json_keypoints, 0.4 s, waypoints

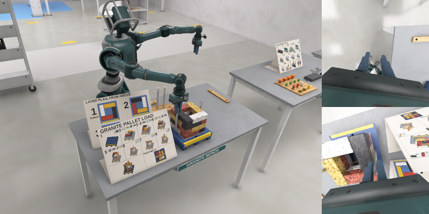R 570 -489 229, 2 -1 -100, -71 -70 -1, 11. L 594 438 273, 0 1 -100, 49 -87 0, 32. Base. Camera 674 -1660 1034, -15 82 -56, 98 21 5
{"right": {"points": [568.0, -487.7, 349.4, 581.3, -478.0, 229.5, 559.2, -499.8, 229.3]}, "left": {"points": [594.2, 437.5, 392.8, 607.0, 415.4, 272.7, 581.6, 460.8, 272.9]}, "base": [0.0, 0.0, 0.000]}

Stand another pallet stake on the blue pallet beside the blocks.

{"right": {"points": [567.9, -488.1, 339.6, 577.4, -482.0, 219.7, 563.2, -496.1, 219.6]}, "left": {"points": [594.3, 437.8, 392.4, 607.1, 415.7, 272.3, 581.6, 461.2, 272.5]}}
